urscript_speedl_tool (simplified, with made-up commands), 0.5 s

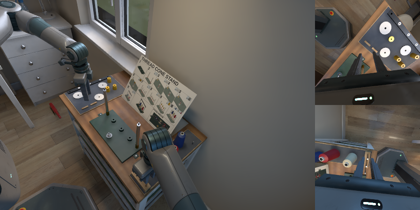R 50 666 251, 0 100 0, -73 0 -69, 22. L -297 680 677, 0 100 0, -7 1 100, 41. Base. Camera 798, 9 72 69, 99 -13 0

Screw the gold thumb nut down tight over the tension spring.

right: speedl(in_tool([-0.001, 0.000, 0.000, 0.00, 0.00, 0.00]), a=5)
right: rq_move(210)
left: speedl(in_tool([0.012, 0.191, 0.071, 0.00, 0.01, -1.54]), a=5)
left: rq_move(173)
set_base([0.000, 0.000, 0.000])
